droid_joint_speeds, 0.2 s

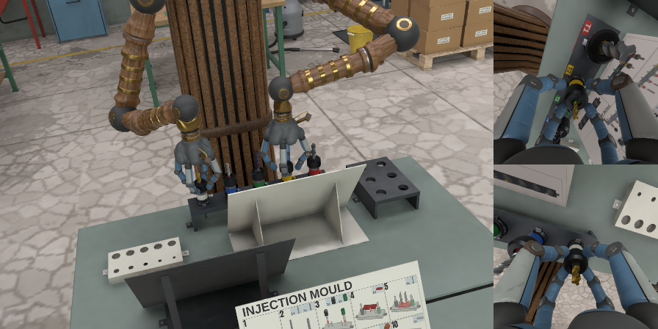R joints 100 25 -122 131 23 -115 154, 417 -199 980, 0 0 -100, -48 -88 0, 42, tips 0 -31 178, 31 0 178, -1 30 177, -30 0 178. L joints 44 71 -123 128 54 -78 -17, 414 101 981, 0 0 -100, 36 93 0, 59, tips 0 39 179, 39 0 179, 0 -39 178, -40 0 179. Torso joints 560. Base. Camera 1786 -268 1884, -84 14 -53, 23 97 -10

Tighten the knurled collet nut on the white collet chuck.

[-0.10, 0.06, 0.05, 0.01, 0.06, 0.03, 0.08, 0.86, 0.000, -0.030, 0.016, 0.047, -0.008, 0.028, 0.000, 0.039, 0.027, -0.050, 0.002, 0.029, 0.15, -0.24, 0.11, -0.01, -0.08, -0.24, 0.82, 0.70, 0.000, 0.000, 0.000, 0.000, 0.000, 0.000, 0.000, 0.000, 0.000, 0.000, 0.000, 0.000, -0.002, 0.000, 0.000, 0.00]
